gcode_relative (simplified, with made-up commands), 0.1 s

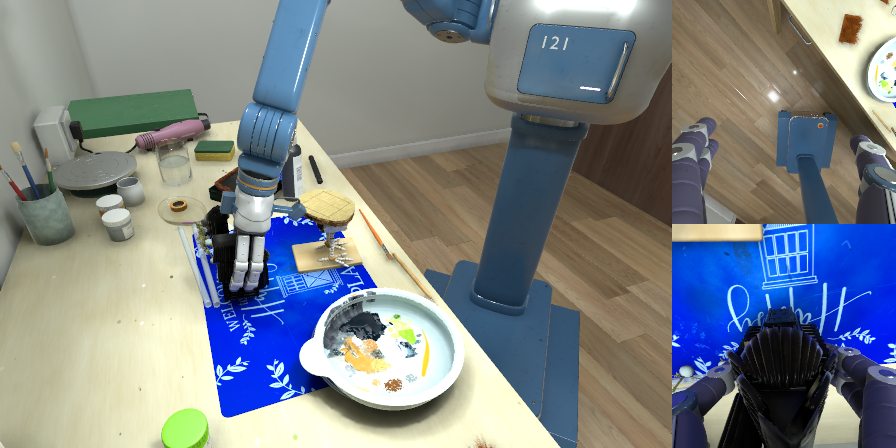R 610 -417 54, 18 -21 -96, 75 66 0, 73, tips 0 -49 146, 12 41 147, -12 42 147. L 547 225 362, 0 0 -100, 0 -100 0, 126, tips 0 75 145, 12 -74 147, -12 -74 147. Camera 1050 -40 521, -75 -35 -56, -42 91 1

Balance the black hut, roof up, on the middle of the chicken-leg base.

T1 G91 G1 X-0.3 Y0.0 Z16.9 A-0.1 B0.1 C-2.4 S58.8
